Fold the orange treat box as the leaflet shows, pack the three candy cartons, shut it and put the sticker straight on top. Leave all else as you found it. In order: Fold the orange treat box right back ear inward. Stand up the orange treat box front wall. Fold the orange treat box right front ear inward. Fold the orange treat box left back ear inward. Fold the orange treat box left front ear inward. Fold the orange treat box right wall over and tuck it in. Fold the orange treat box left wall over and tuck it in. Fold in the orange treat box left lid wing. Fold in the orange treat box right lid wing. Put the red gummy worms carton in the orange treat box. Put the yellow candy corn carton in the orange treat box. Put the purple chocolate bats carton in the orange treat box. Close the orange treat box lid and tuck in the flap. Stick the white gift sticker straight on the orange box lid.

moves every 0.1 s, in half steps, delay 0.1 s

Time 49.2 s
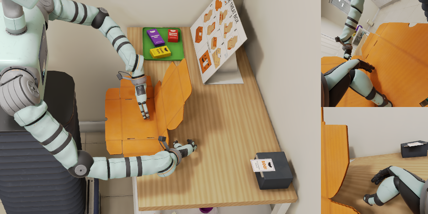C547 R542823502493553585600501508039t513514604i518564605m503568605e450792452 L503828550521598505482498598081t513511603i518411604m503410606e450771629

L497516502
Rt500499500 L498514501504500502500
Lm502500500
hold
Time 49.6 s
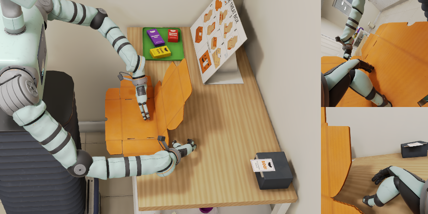C547 R542823502493553585600501508043t513512604i518567605m503568605e450792452 L503829550521598503483501598081t512511603i517410604m502410605e450772628

Lt502499500m503501501
Li501501500
R499498498
L498514501i502501501m503501502
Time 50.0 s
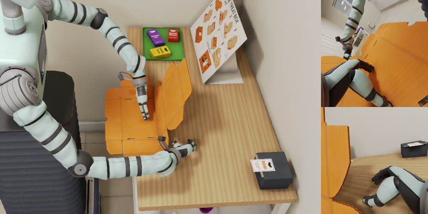C547 R542823502493553585600501508043t513512604i518567605m503568605e450792452 L504829550521598503483501598081t512511603i517410604m502410604e450772628

Lm503501502
Li501502501m503501502
Lt502498501
hold
Lt502497501
Li500502501
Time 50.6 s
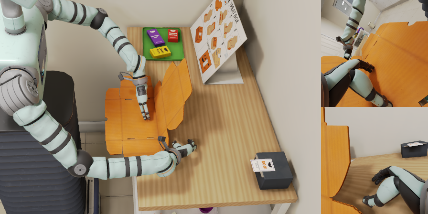C547 R542823502493553585600501508043t513512604i518567605m503568605e450792452 L504829550521598502482501598081t513511603i518411604m503410605e450772629

Lt502496501m503501502
hold
R499502498 Lt502495501
R488512496 Lm503501501
R474518495499498498500
R456506497500498500500
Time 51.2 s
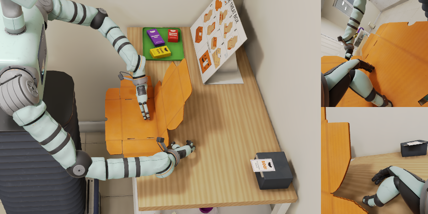C547 R540825502493553584600500508043t513512604i518567605m503568605e449792452 L504829550521598502482501598081t513510603i518411604m503410606e450772629

R441490499 Lt501496500m503502501
R434484501503500501500
R437482504507500500500 Li500501500
R444484520514500500500 Lt502496501m503503501
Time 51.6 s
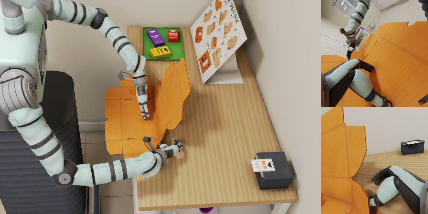C547 R525823502493551585600500508042t512512604i518567605m503568605e434798444 L504829550521598503482501598081t513510602i518411604m503410605e450772628

R454486540520498502500 Lt502496501
R472490553525498503500t501498500
R489494558528500504500t501497500
R504498559525500503500 Li500498499
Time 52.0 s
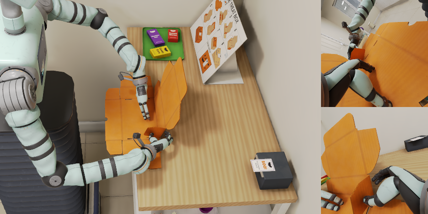C547 R519821511492538592600500509042t512512604i518567605m503568605e429801447 L504829550521598503482501598081t513510602i518413605m503410605e450772628

R515502554520500502500
R524508546512500500500
R528510537 Li500498499
R529512527 Li500497499
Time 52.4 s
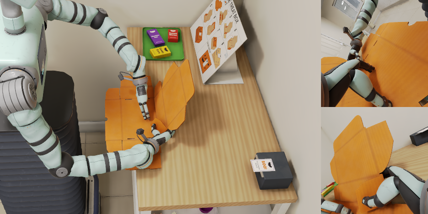C547 R523822524491526596600500509045t513510604i518567605m503568605e434803460 L504829550521598503482501598081t513510603i518412605m503410605e450772628

R523510519
R512506509t500501501e517494504
R500502500t500502501
R469498488
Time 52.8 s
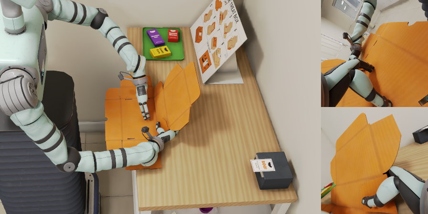C547 R526824526491526596600500509045t513510605i518567605m503568605e437802462 L504829550521598503482501598081t513509603i518410604m503410605e450772628

R443498477t500502500
R446494458497500499500
R462490446493500500500
R482488448488500500500
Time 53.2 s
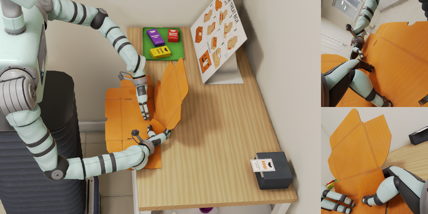C547 R515823518492529595600500508044t513512605i518569605m503568605e426804453 L504829550521598503482501598081t513509603i518410604m503410605e450772628

R498488454483498499500 Lm504504502
R505482447476498499500i500497500 Li501500500
R508478441473500498500m500499500
R505484459482500497500 Li500501501
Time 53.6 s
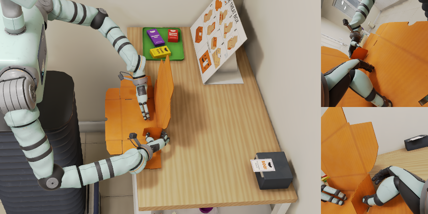C547 R516820506492545589600501508043t513512605i518567605m503568605e427800441 L504829550521598503482501598081t513509603i518410604m504410605e450772628

Ri500500501 Lm503504501
R502496499i500501500
Rt499500500
hold
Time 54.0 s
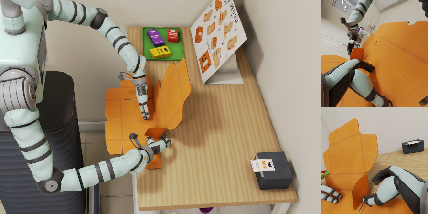C547 R516819504492548588600500509043t513512605i518567605m504567605e427799439 L504829550521598503482501598081t513510603i518411604m504410605e450772628

hold
R465498493483488480500t500498499i500502500m500502500 Lm503504502
R431498484465474458500t500492499i500507500m500508500
R419496480459470453500t500492500i500507500
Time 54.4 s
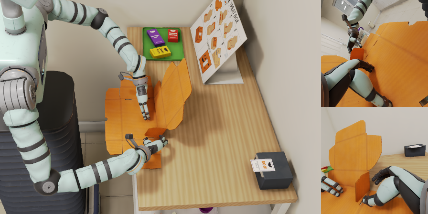C547 R511820503493556582598491515044t513511605i518568605m503568605e425799438 L504829550521598503482501598081t513510603i518411604m504410605e450772628

R418498482459470453500e434496470 Lt501496501
R421500495459470453500
R423500505459468453500
R425502511459468453500
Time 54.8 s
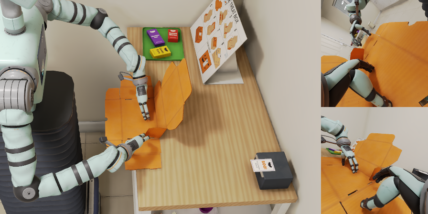C547 R494821499502581559583466543058t513504605i518574605m503575605e411798431 L504829550521598503482501598081t513510603i518411604m503410605e450772628

R427504515458470451500 Li500501500
R426504518459470453500e439496500
R426504518459470453500e438496503
R431506526457468454500e444498509 Li500502500
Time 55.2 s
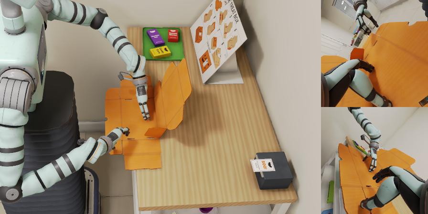C547 R478822502524591534555458572058t513504605i518574605m503575605e397797429 L504829550521598503482501598081t513510603i518411604m503410605e450772628

R436506537458470455500 Li500503501
R442506548460470454500 Li500505502
R447508552459470453500 Li500507503
R448508553459470453500 Li500506502
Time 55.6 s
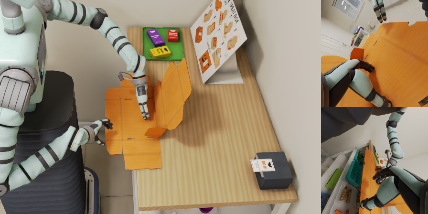C547 R463824511556582512518474595058t513504605i518574605m503575605e383798436 L504829550521598503482501598081t513510603i518412605m503410605e450772628

R452512551462472458500 Li500507502
R468532536477484474500 Li500505501
R485554521493494493500
R502560511 Lt502496501i501502500
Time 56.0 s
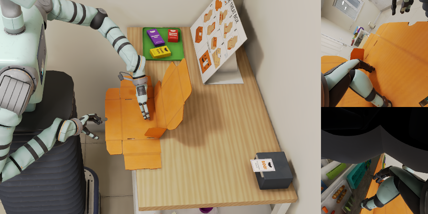C547 R456831519571570506501490599058t513504605i518574605m503575605e376799442 L504829549521598503482501598081t513510603i517416606m503411606e450772628

R514558503 Li501501500
R519556500 Li501500500
R522550501 Li501499500
R534526502500500500500 Li501498499
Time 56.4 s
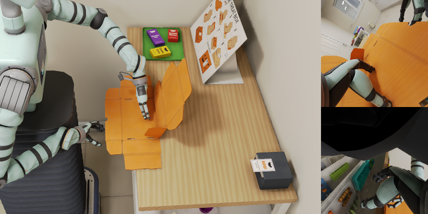C547 R459842520570571507501490599058t513504605i518574605m503575605e380800442 L504829549521598503482501598081t513509603i517415606m503411606e450772628

R542496502e533514508 Li501498499
R526462500 Li501498499m504503501
R507432500 Lt503496501i501497499
R507418500 Li501496498m503503500
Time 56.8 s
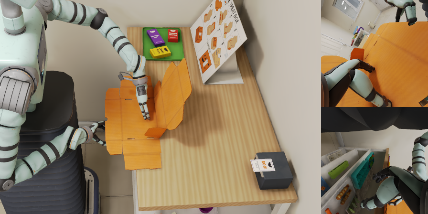C547 R465837520570571507501490599058t513504605i518574605m504575605e386802442 L504829550521598503482501598081t513509603i518414605m504410606e450772628

R520416502
R535424504 Li501496498
R550436504m498501500 Lm503503501
R560454505e560514517 Lt503497500i502495498
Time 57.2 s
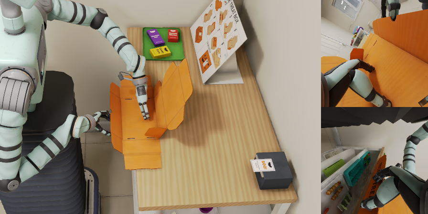C547 R472821521570571506501491600058t513504605i518574605m506574605e394804443 L504829550521598504482500598081t512509603i517413605m504411605e450772628

R564472505m497502500
R563492506 Li502495498
R559506504m497502500 Li502495498
R549512503m497502500 Li502495498
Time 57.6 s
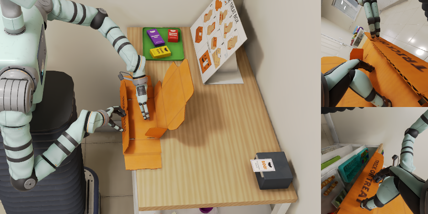C547 R483819522570571507500490599058t513504605i518574605m504574605e404805445 L504829550521598503482500598081t513508603i518412605m504410605e450772628

R536516501 Lt503497501i502495498
R523514500 Lm502504502
R514508500
R512508500m501500500
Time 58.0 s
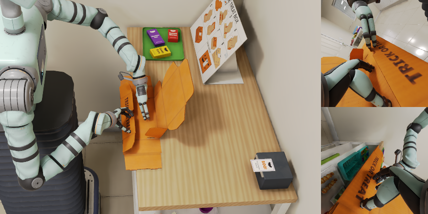C547 R489821523571571506501490599059t513503605i518574605m502576605e410805446 L503829550521598503482500598081t512508603i519410604m503410605e450772628

Ri500501500m502499500
Li500498499
R503504498 Lt505497500
R473492491
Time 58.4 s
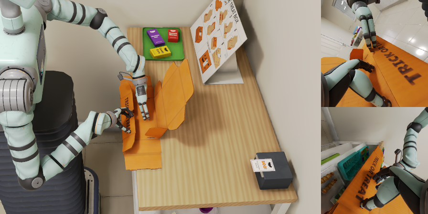C547 R488821523571571506501490599059t513503605i518575605m504575605e410805446 L503829550521598503482501598081t512508603i519410604m503410605e450772628

R439480481t499501499e438496484 Li500498499
R431488477 Lt505497501
R440502476t500500499 Lt504497501i499499500
R447510476t500499500
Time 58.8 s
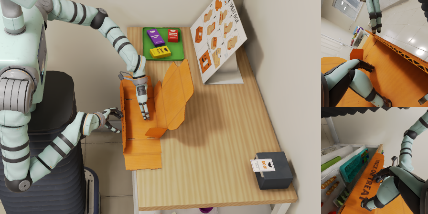C547 R475819518571570507501490599058t512504604i518575605m504575605e397804442 L504829550521598503483501598081t513509602i518410604m504410605e450772628

R451512478
R471508487
hold
R500498500 Li500501500
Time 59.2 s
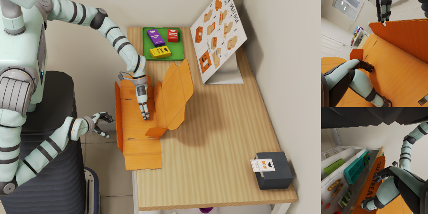C547 R468821515571570507501490599059t512503604i518575605m504575605e389801438 L504829550521598503483501598081t513509603i518409604m504410605e450772628

hold
hold
Li500501501
hold
hold
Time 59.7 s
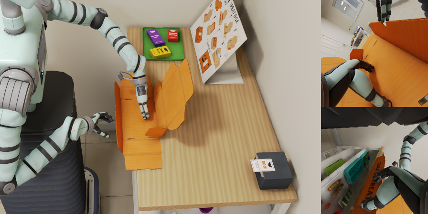C547 R468821515571571507501490599059t512503604i518575605m504575605e389801438 L504829550521598503483501599081t513509603i518410604m504410605e450772628

hold
hold
Lm502503501
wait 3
Li500501501
hold
Lm502503502
Li500501500
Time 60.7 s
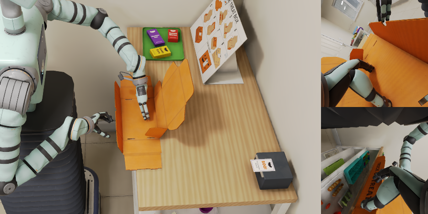C547 R468821515571571507501490599059t512503604i518575605m504575605e389801438 L504829550521598503483500599081t513509603i518411604m504410605e450772628

hold
Lm501503502
hold
R500500496503504505500t500505500i500496500m500497500 Li501498499
R495502484520516525500t500507500i500494500m500495500
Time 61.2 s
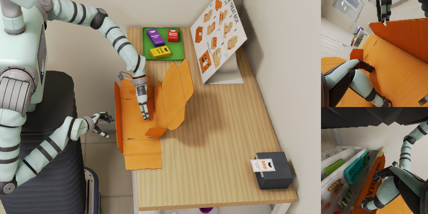C547 R468821515570571507501489599059t512503604i518575605m504575605e389801438 L504829550521598503483501599081t513509603i517413605m503411606e450772628

R489502474539530544500i500494500m500495500 Li501497499
R485502469546534551500t500505500i500495500m500495500e462490500
R486504466545534554500t501504500m500499500 Li501497499m502502501
R491506466545536554500t501511500i500493500m500497500 Li501497499
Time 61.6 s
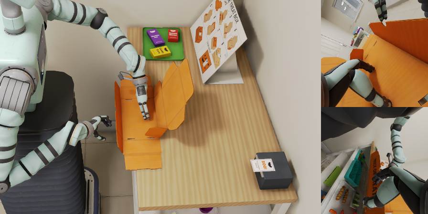C547 R465822510546587517530467590046t512510604i518568605m504569605e382799437 L504829550521598503483501599081t513508603i518412605m503410606e450772628

R493504466544536552500t500502500i500498500m500499500
R494504468544534552500t500498500i500501500m500498500
R497504469544534552500
R497504469544536552500e479488497 Lm502503501
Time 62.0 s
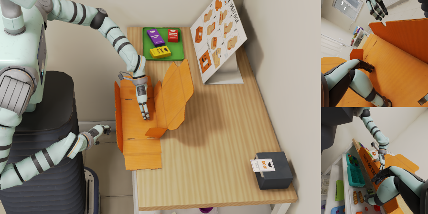C547 R462823503516590540567461563041t513513604i518566605m504567605e378795434 L504829550521598503483501599081t513508603i518409604m503410605e450772628

R500506469544536552500e479490501
R505508471544536552500e489494497
R512510474546536551500e496498498 Li500501500
R516512476546534551500e501502502
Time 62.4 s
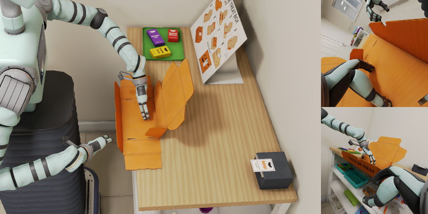C547 R461824498496573568593478529043t513512604i518567605m504567605e375794434 L504829550521598503483500599081t513508603i518409604m503410605e450772628

R522508482541530547500
R543498494524518527500
R567486505508506509500 Li499501501
R575482510503502501500
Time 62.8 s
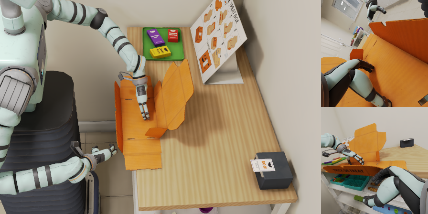C547 R467825495492553585600500509043t513512604i518567605m504567605e378795434 L504829550521598503483500599081t513509603i518410603m503410605e450772628

R572482514504500500500e566522508 Li499502501
R561484533512500500500 Lt504497500m502502501
R545486550520500502500
R523490559524500501500
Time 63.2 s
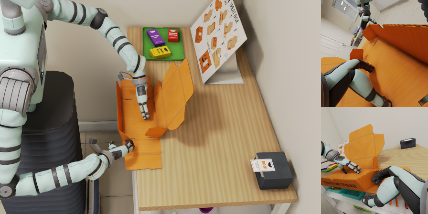C547 R483821501492546588600500509042t513512604i518566605m504567605e396801437 L504829550521598503483500599081t513509602i517410604m503410605e450772628

R503494562526502500500 Li500502500
R486498558524502501500
R475502551518500503500i500501500
R469504541510500501500
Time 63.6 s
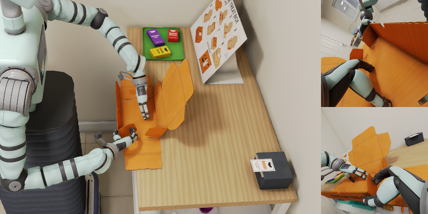C547 R483820513492530595600500509043t513511604i518567605m504567605e395805445 L504829550521598503483500599081t513509602i517411604m503410605e450772628

R469508529503500501500e469504526
R472510522e473502521
R476508515e478500514 Li501503501m502503502
R487504506 Li501504501
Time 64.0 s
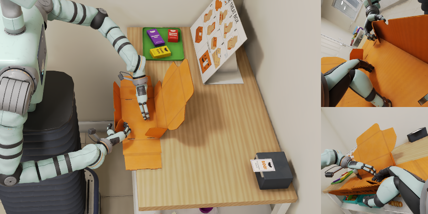C547 R476822521492526596600500509043t513511604i518568605m504567605e388806451 L504829550521598503483500599081t513509602i517411604m503410605e450772628

R503502501 Li501506502
R533500496 Li500507502
R557500486 Li500508502
R557496467496500500500m499500500 Li500509502
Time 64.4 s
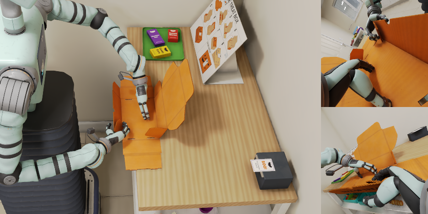C547 R479822521491526596600500509043t513511604i518568605m504567605e394806450 L504829550521598503483501598081t513508602i518412604m503411605e450772628

R546490453490500499500 Li500510502
R525488454487500498500 Li500511503
R511486453483500499500t500503500i500499500 Li500512503m502501501
R504482446476500499500m501500500e500480455 Li500512503
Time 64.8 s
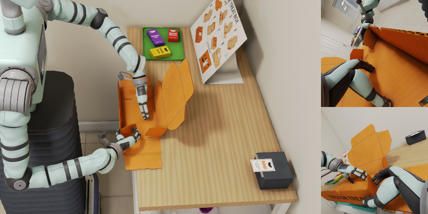C547 R487821511491533594600500509046t513509604i518568605m503567605e400804442 L504829549521598503483501598081t514508602i518414605m503412606e450772628

R503478444473500498500t500504500
R502486466483500499500t500502500 Lm502500500
R501494490t500500501
Rt500499500 Lm502499500
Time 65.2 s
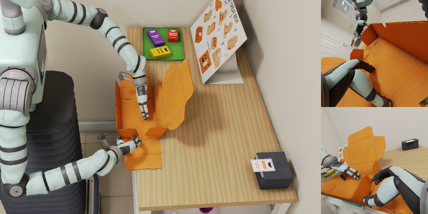C547 R488818501492547588600501509042t513512604i518567605m504567605e400801435 L504829549521598502483501598081t514508602i517415605m503412606e450772628

hold
Lt502498501
Lm501499500
R503500501
Li501511502m501498499
